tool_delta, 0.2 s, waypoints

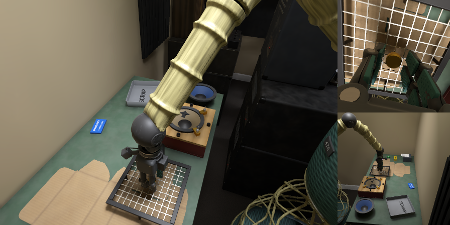R -40 568 326, 1 100 0, 39 0 92, 40. Camera 644, 2 65 76, 100 -2 0

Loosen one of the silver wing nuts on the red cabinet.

R501503461500500503493
